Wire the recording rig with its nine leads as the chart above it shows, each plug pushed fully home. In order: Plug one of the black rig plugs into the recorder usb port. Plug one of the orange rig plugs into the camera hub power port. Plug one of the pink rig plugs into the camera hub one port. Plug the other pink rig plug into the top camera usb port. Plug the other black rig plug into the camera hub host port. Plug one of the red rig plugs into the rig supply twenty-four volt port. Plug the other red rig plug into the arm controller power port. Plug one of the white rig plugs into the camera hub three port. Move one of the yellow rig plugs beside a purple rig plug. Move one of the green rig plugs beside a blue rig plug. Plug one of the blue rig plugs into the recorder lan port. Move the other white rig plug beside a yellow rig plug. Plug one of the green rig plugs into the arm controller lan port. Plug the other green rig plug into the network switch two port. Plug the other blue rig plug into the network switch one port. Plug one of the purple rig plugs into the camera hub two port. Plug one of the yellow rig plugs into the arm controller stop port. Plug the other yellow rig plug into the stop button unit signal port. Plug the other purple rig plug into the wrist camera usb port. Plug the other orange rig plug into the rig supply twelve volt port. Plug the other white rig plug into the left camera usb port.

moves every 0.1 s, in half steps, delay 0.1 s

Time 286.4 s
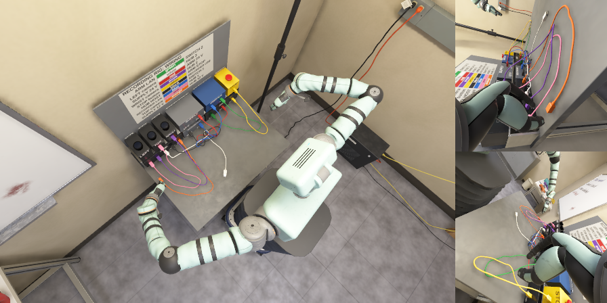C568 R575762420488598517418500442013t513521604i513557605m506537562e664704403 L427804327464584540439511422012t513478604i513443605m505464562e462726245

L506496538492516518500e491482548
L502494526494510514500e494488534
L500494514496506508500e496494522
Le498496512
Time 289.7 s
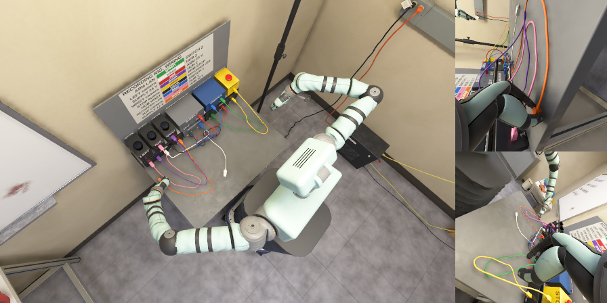C568 R575762420488598517418500442013t513521604i513557605m506537562e664704403 L426818333459582540431500427004t513473605i513450606m505464562e460734256

Lt501490496i502512495m500500498
Lt501484494i503517492m500500497
Lt501488496i502511496
L502490496t500490497i500509497m500500497
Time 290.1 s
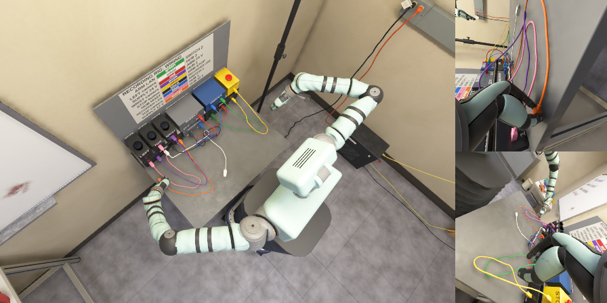C568 R575762420488598517418500442013t513521604i513557605m506537562e664704403 L426818333458582540431500427002t513472604i515452605m505464560e460734256

L504478496t502489497i500511496
L506458494t502491498i500509497m500500497
L514438490t502493498i501507497
L524422492t502492498i501508497m500500497
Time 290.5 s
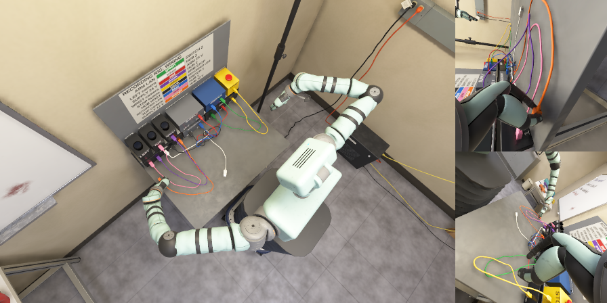C568 R574762420488598517418500442013t513521604i513557605m506537562e664704403 L427812332458582539431500427002t513473604i514452606m505463557e461727252

L538416502500502500500t501490497i501510497
L552420513t501488496i501511496m500500498
L564426527500504498500t502486495i502513495m500499498
L570430537500506498500t502485495i503515494
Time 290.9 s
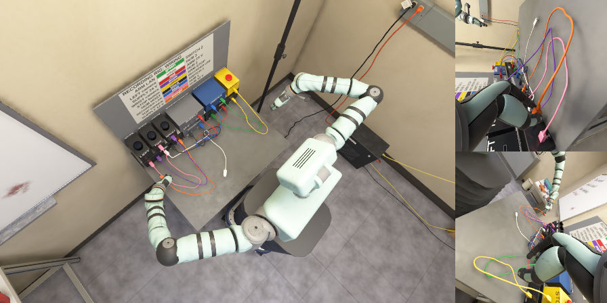C568 R575761420488598517418500442013t513521604i513557605m506537562e664704403 L436795334458582540431500428002t513472604i513452605m505463554e463712249

L572432543500506500500t502483494i503516493
L571442549t502486495i502514494
L567456557500504498500t502485494i501515493m500500499
L565470567t502490497i500510496
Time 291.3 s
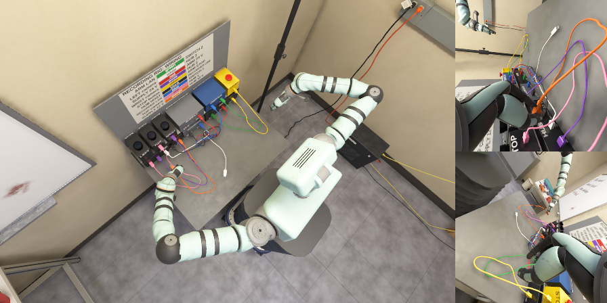C568 R575762420488598517418500442013t513521604i513557605m506537562e664704403 L450783343459582541429500430002t513472604i515452605m505462553e465703252

L563482577t502493498i500506498
L561492583
L559494585i501508498
L553498585t501490497i501510496
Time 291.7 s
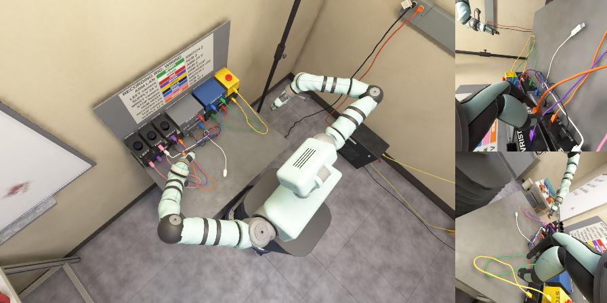C568 R575762420488598517418500442013t513521604i513557605m506537562e664704403 L464779360461582541428500431003t514472604i514451605m505462552e466697269

L541502582t501489496i501512495
L525512578t501487496i502513495
L505522574t502485495i503514494
L489524566t502483494i503516493
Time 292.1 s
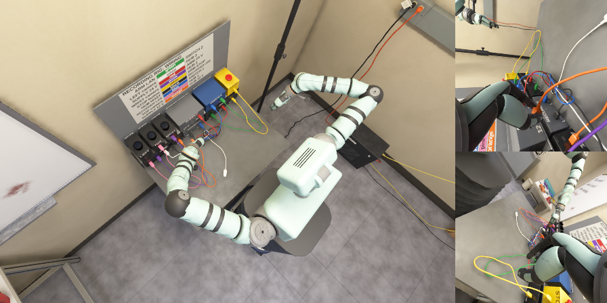C568 R575762421488598517418500442013t513521604i513557605m506537562e664704403 L473781378461582541428500431002t514472604i513452605m505462552e469698288

L483524554
L482516540502500502500
L484508524
L488504510
